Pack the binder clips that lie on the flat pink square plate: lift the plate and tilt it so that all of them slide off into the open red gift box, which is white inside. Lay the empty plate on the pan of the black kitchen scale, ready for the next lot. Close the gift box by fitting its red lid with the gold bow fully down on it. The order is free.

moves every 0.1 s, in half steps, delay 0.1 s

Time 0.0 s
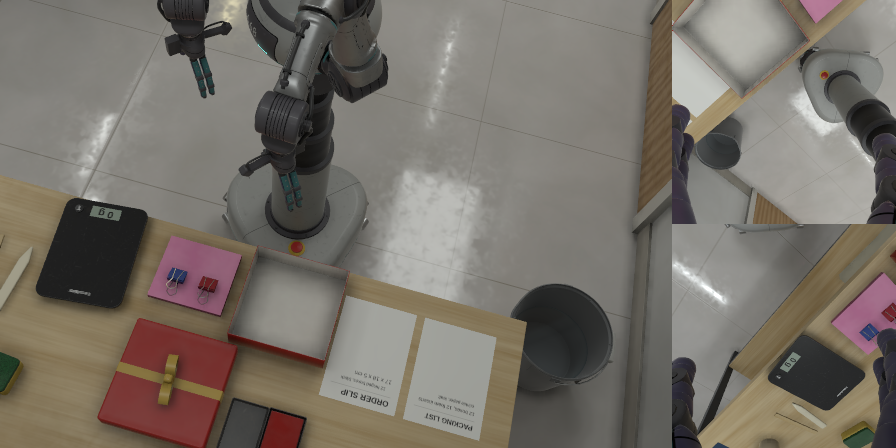C563 R460764453500600500550500414083t500450596i508549597m492549597e463714508 L499759397500600500450500586083t500550596i508451597m492451597e517705449

hold
R500504500 L500504500
R500514500e500514500 L500514500e500514500
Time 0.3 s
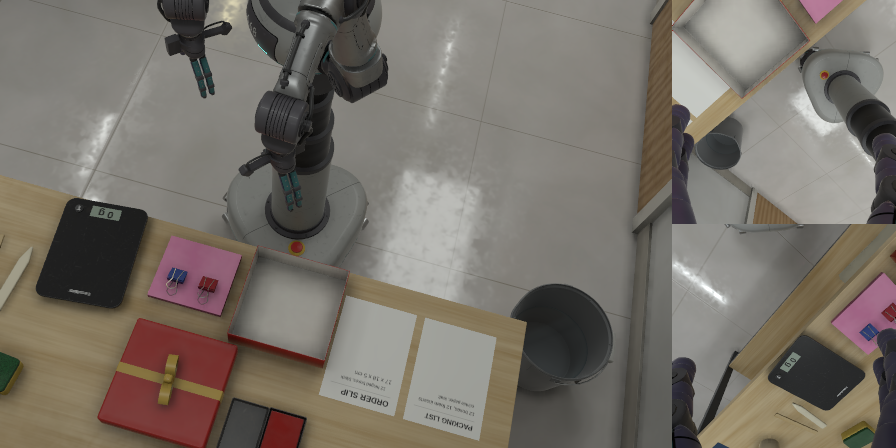C563 R460764453500600500550500414083t500450596i508549597m492549597e463714508 L499759397500600500450500586083t500550596i508451597m492451597e517705449

R500526500e500528500 L500526500e500528500
R500536500e500538500 L500536500e500538500
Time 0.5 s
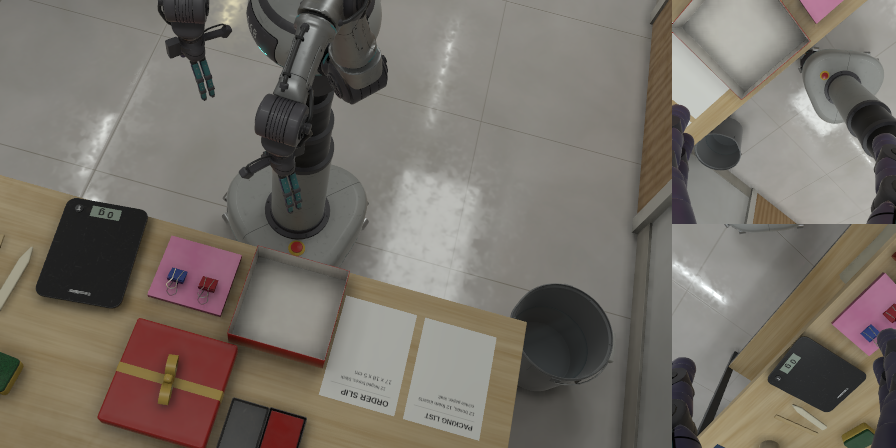C563 R460767453500600500550500414083t500450596i508549597m492549597e462715508 L499761397500600500450500586083t500550596i508451597m492451597e517706448

R500546500e500540500 L500546502e500540500
R500550502e500542500 L500550502e500540498
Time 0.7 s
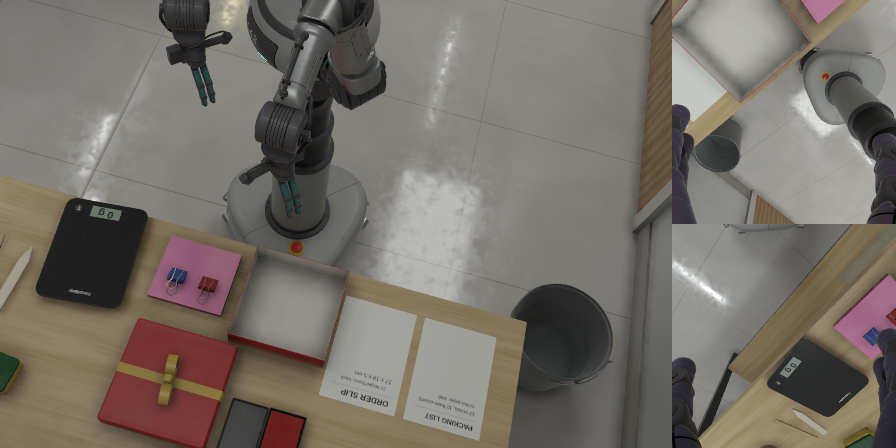C563 R460771453500600500551500414083t500450596i508549597m492549597e462719508 L499766397500600500450500586083t500550596i508451597m492451597e517710448

R500544502e500540500 L500544500e500540500
R500538500e500540500 L500540500e500540500
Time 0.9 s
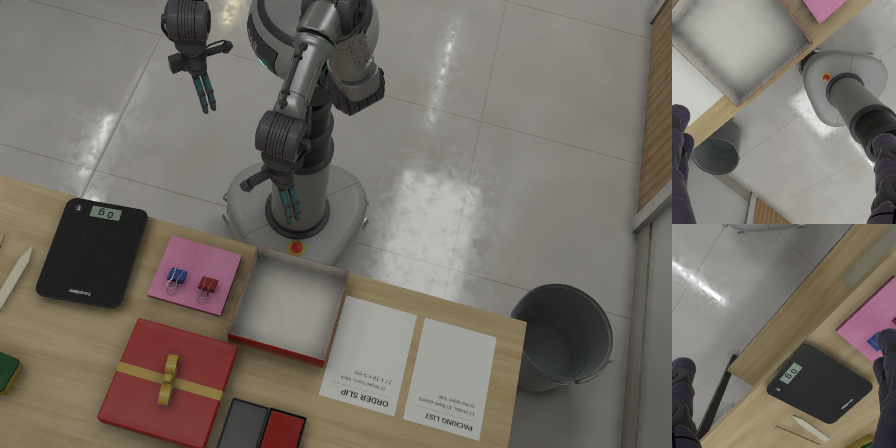C563 R460777453500600500551500414083t500450596i508549597m492549597e462724508 L499772397500600500450500586083t500550596i508451597m492451597e517714448

R500538500e500540500 L500538500e500540500
R500540500e500540500 L500538500e500540500
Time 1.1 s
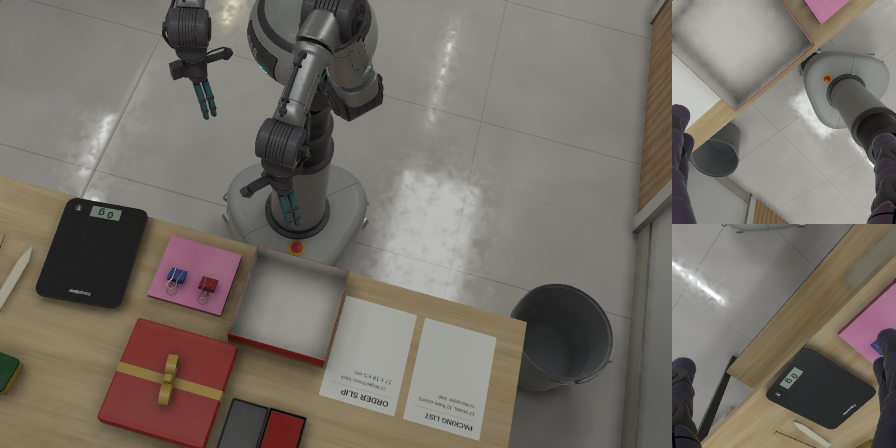C563 R460781453500600500550500414083t500450596i508549597m492549597e462728508 L499776397500600500450500586083t500550596i508451597m492451597e517719448

R500540500e500540500 L500538500e500540500
R502538500e500540500 L500538500e500540500
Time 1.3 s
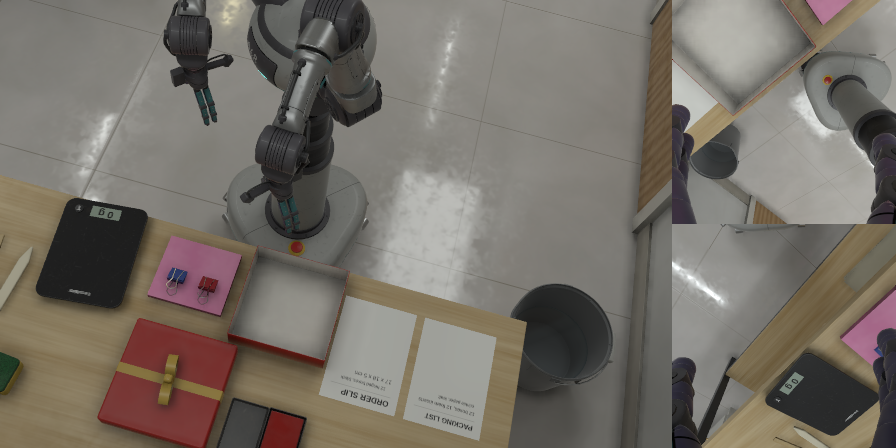C563 R460786453500600500551500414083t500450596i508549597m492549597e462733508 L499780397500600500450500586083t500550596i508451597m492451597e517723448

R502538500e500540500 L500540500e500540500
R500538500e500540500 L500540502e500540500
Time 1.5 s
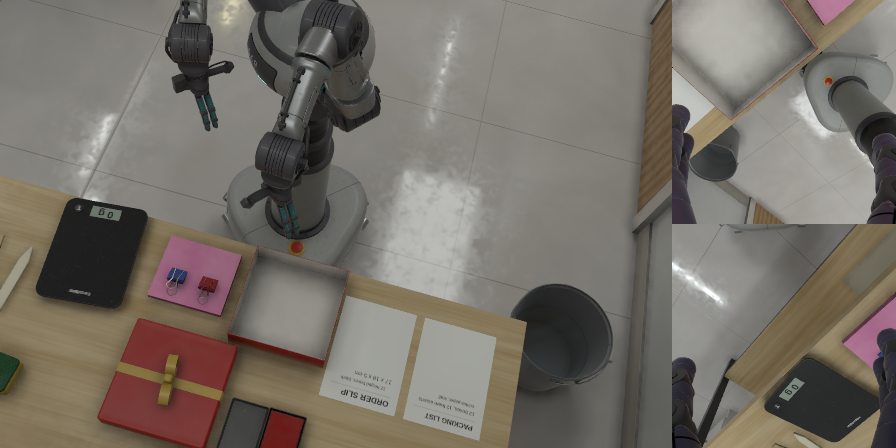C563 R460790453500600500551500414083t500450596i508549597m492549597e462737508 L499785397500600500450500586083t500550596i508451597m492451597e517728448

R500538502e500540500 L500538502e500540502
R500538502e500540502 L500538500e500540500
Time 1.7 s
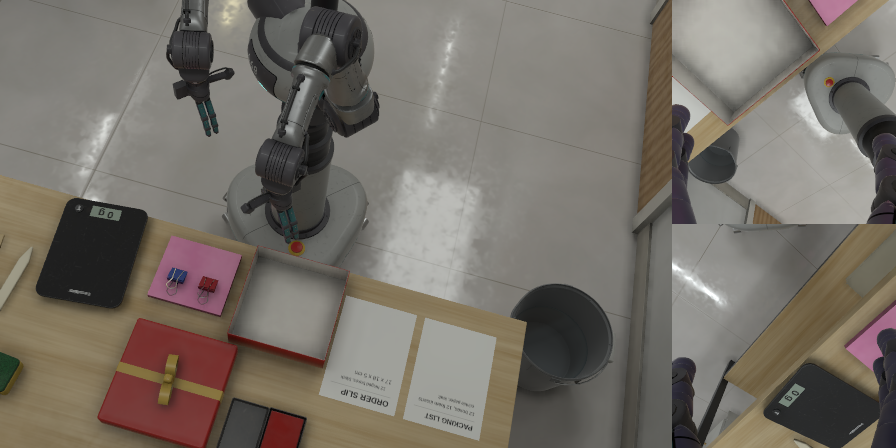C563 R460795453500600500551500414083t500450596i508549597m492549597e462742508 L499790397500600500450500586083t500550596i508451597m492451597e517732448

R500534500e500540502 L500532500e500540502
R500522500e502534501 L500520500e502534501
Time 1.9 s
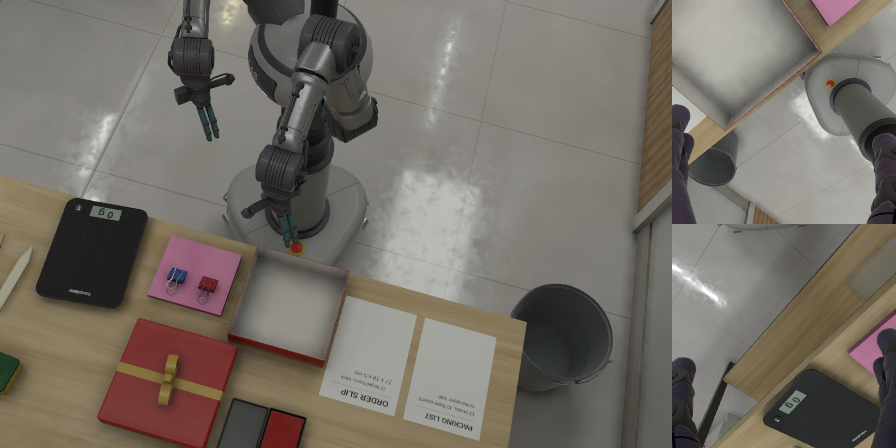C563 R460799453500600500551500414083t500450596i508549597m492549597e462746508 L499794397500600500450500586083t500550596i508451597m492451597e517737448

L500508500e502518501
Le500502500
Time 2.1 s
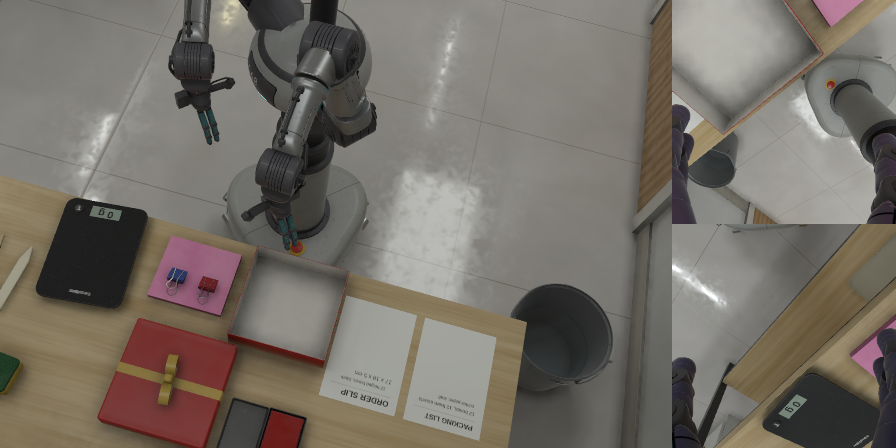C563 R460801453500600500551500414083t500450596i508549597m492549597e463750508 L498795397500600500450500586083t500550596i508451597m492451597e517741449

hold
hold
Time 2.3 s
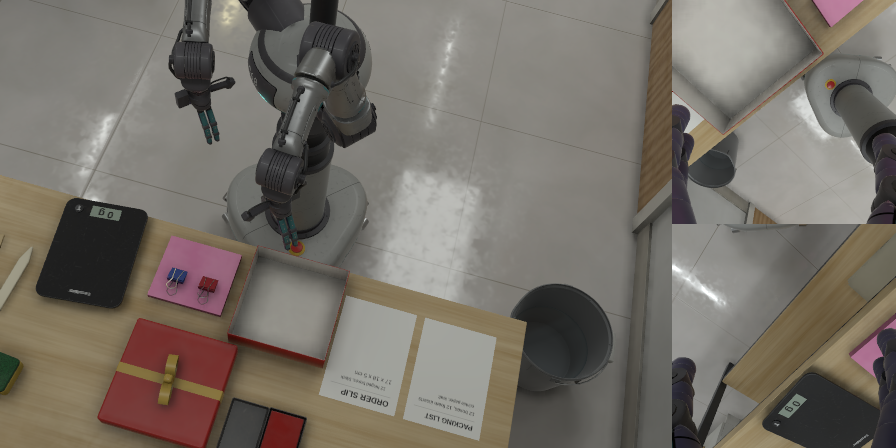C563 R460800453500600500551500414083t500450596i508549597m492549597e463751508 L499795397500600500450500586083t500550596i508451597m492451597e517741449

R500502500
R500502500t500502500i500499500m500499500
R503508495494502499500t500505500i500495500m500495500 L493506498500496500500
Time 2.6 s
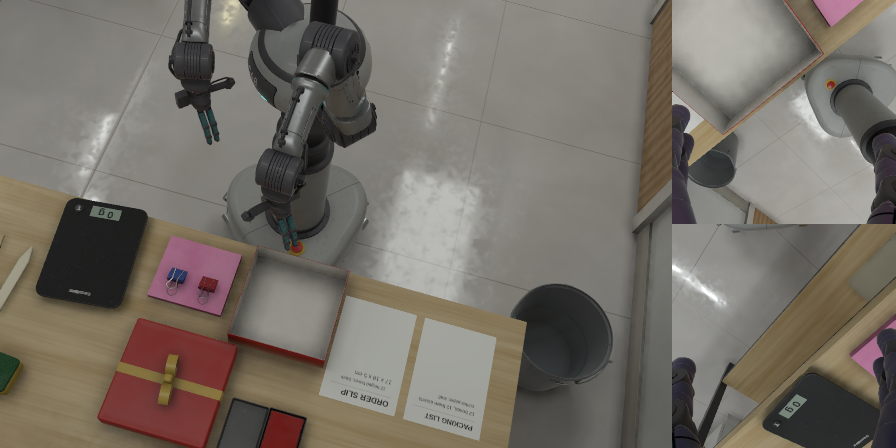C563 R460801453500600500551500414083t500450596i508549597m492549597e463750508 L499795397500600500450500586083t500550596i508451597m492451597e517741449

R505516486485506497500t500508500i500492500m500492500 L484512492498492500500e474508496
R508530475470512497500t500510500i500490500m500490500 L469522483497486503500e459514491
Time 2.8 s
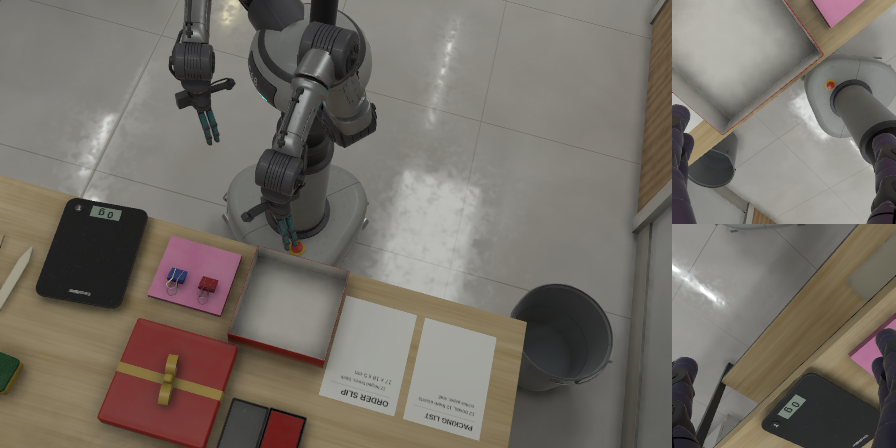C563 R461801452500600498550498413083t500452596i508547597m492547597e463750508 L498796397500600500448500586083t500550596i508451597m492451597e516741448

R512544466457516494500t500510500i500489500m500489500 L455532474495480505500e452520481
R518556455445520493500t500509500i500489500m500489500 L441542467493472506500e450526471
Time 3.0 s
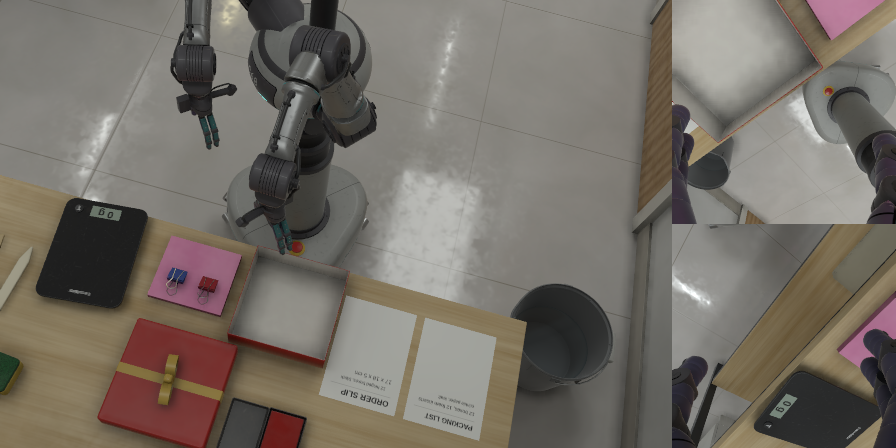C563 R461805449501599487546488412072t500458596i508541597m492541597e462750509 L495798395499600499444501583083t500550596i508451597m492451597e512743447

R521566450436524491500t500507500i500489500m500489500 L429548462493466506500
R519566452434526489500t500505500i500489500m500489500 L424552459493466506500
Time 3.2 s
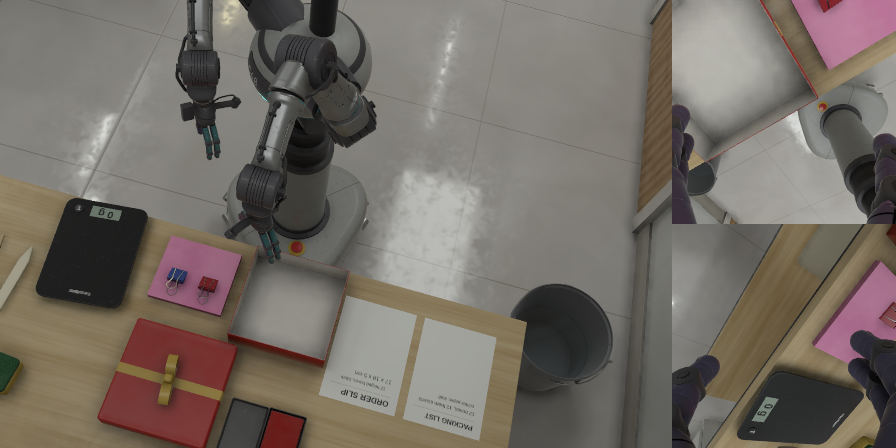C563 R463811444502595467539469413060t500464596i508535597m492535597e462750510 L488803392497600496436501577083t500550596i508451597m492451597e506746444

R517562459434526489500t500505500i500489500m500489500 L422554459491466506500
R513558468434524489500t500506500i500496500m500496500e557524439 L422554459491464506500
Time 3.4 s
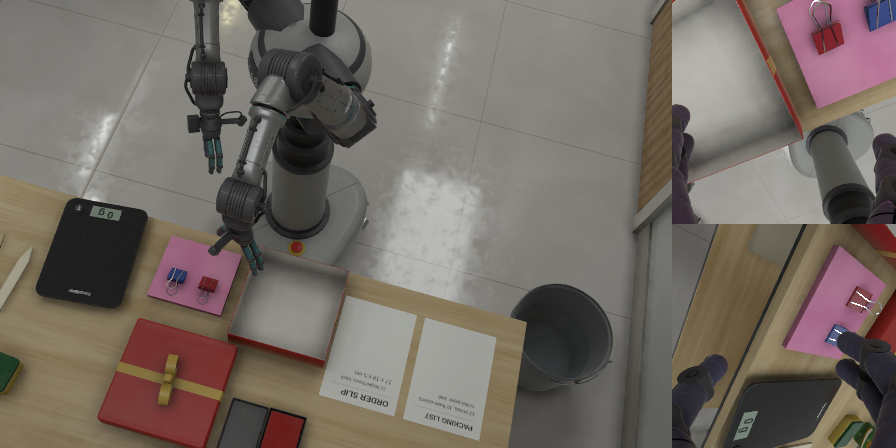C563 R465818438501583445529447420051t500467597i508529597m492529597e465750507 L480809387496600493426502567083t500550596i508451597m492451597e500750440

R508552475432524490500t500507500i500495500m500495500e513546435 L425554461491464506500
R502546483432524492500t500508500e455570441 L429556462493468506500
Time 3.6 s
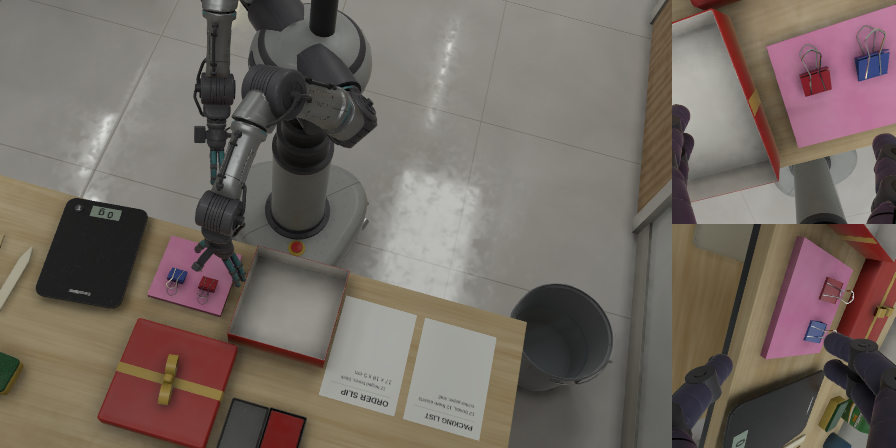C563 R467825435498568426519428433043t500470597i508524597m492524597e472752500 L471815382495599490417502556083t500550596i508451597m492451597e493757436

R496544493433526494500t500500499i500496499m500496499e421598445 L434558465493470506500
R497546497435526493500t500513497i500487497m500487497e415628453 L448564471495476505500
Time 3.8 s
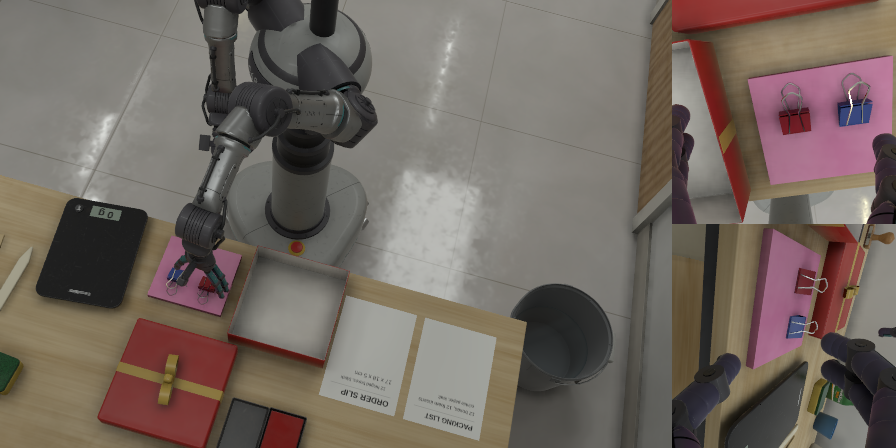C563 R467830432493547412511413453037t500474597i508522597m492522597e467760494 L463821378495599486411502545083t500550596i508451597m492451597e488764432

R499552496438524492500t500503500i500499500m500499500e433652461 L462568480497484505500
R503566495453518493500t500507499i500496499m500496499e457654475 L479568489497490503500
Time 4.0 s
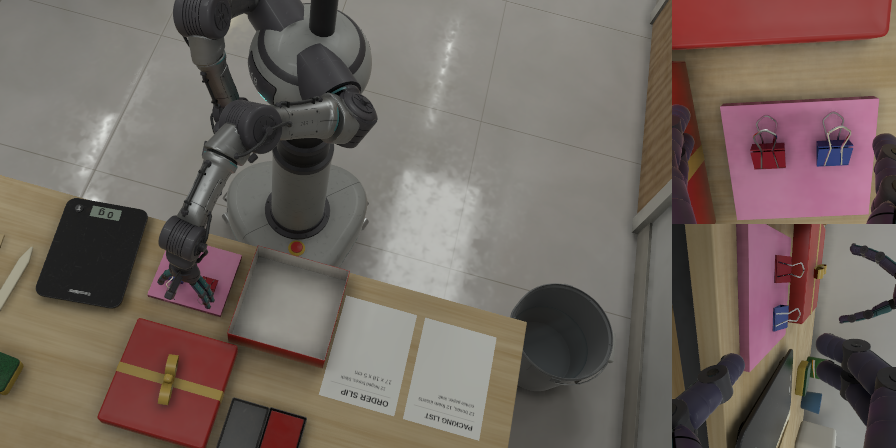C563 R467835432484524404505403475032t500476596i508519596m492519596e458773488 L456828374494599484407501537083t500550596i508451597m492451597e485772429

R509576494468512495500t500498501i500505501m500505501 L491562496
R511562493483506498500e483606506 L498544499
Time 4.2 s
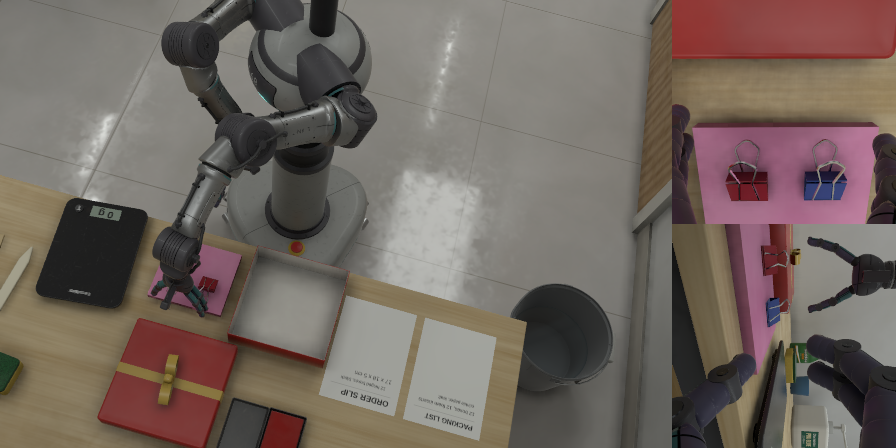C563 R467842431478507403501400493025t500480596i508517596m492517596e453790485 L454836373494598483405500533083t500550596i508451597m492451597e483778427

R509538496e483566514 L502526500
R502518500 L500512502
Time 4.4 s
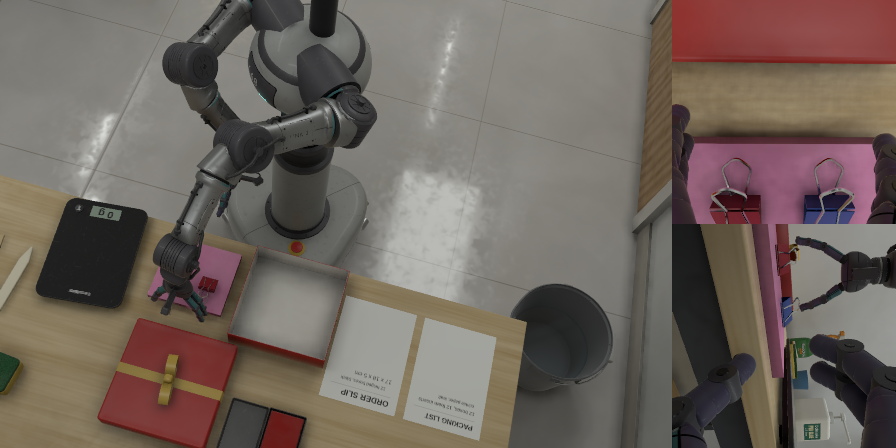C563 R468849430475500403500400500027t500480596i508518596m492518596e451803485 L453842373494598482405500532083t500550596i508451597m492451597e482781426

L500504500
hold
